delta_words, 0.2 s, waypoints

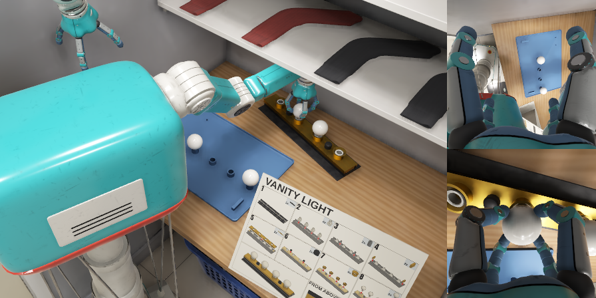R 286 1068 1176, 0 100 0, 6 0 -100, 45, tips 0 -29 123, 30 0 123, 0 29 123, -29 0 123. L -312 646 942, 0 93 37, 4 -37 93, 126, tips 0 73 123, 73 0 123, 0 -73 123, -73 0 123. Base. Camera 1157, 1 73 68, 100 -2 0

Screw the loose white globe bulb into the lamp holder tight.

R left 1 down 1 away 1 cw 8 close 15t500513495i481500493m500481493r520500493 L right 0 tipaway 0 B500500500
